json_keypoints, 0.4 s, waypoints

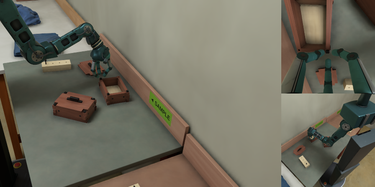R 451 215 92, 0 0 -100, -99 16 0, 24, tips 0 -20 152, 18 10 153, -17 10 152. Base. Camera 560 -1072 860, 7 82 -56, 100 -4 7
{"arm": {"points": [451.0, 215.0, 212.0, 472.7, 211.0, 92.1, 429.5, 218.1, 92.0], "thumb": [0.0, -20.3, 152.3], "index": [17.8, 10.3, 152.5], "middle": [-17.1, 9.9, 152.2]}, "base": [0.0, 0.0, 0.000]}

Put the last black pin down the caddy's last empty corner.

{"arm": {"points": [328.9, 279.8, 218.6, 350.4, 284.5, 98.6, 307.8, 274.7, 98.6], "thumb": [0.0, -20.7, 152.4], "index": [18.2, 10.2, 152.0], "middle": [-17.1, 10.0, 152.1]}}
